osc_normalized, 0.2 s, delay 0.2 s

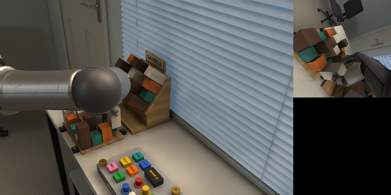R 415 -63 843, 26 -2 -97, 4 100 -1, 31, tips 13 16 104, 20 60 105, 5 60 105, -9 36 47. Base. Camera 49 -814 1390, 48 71 -51, 83 -56 0

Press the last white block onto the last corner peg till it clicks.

[0.001, 0.002, -0.039, 0.000, 0.000, 0.000, 0.60, 0.000, 0.000, 0.000, 0.000, 0.000, 0.000, 0.000, 0.000, 0.000, 0.000, 0.000, 0.000, 0.000, 0.000, 0.000]
